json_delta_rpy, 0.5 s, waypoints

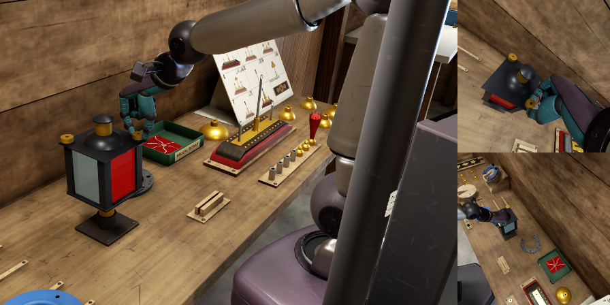R 485 139 233, 0 0 -100, 96 27 0, 10, tips 13 29 124, 17 62 125, 7 45 70, -10 42 61, -21 40 56. Camera -295 596 665, 65 -60 -46, -64 -76 8

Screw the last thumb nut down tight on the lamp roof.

{"arm": {"position": {"x": -0.3, "y": 0.4, "z": 0.2}, "grip": 0.17, "thumb": {"thumb_x": -4.5, "thumb_y": -3.9, "thumb_z": -0.3}, "index": {"index_x": 4.3, "index_y": 3.6, "index_z": -0.2}, "middle": {"middle_x": 0.0, "middle_y": -0.1, "middle_z": -1.4}, "little": {"little_x": -0.3, "little_y": 0.0, "little_z": -0.3}}}
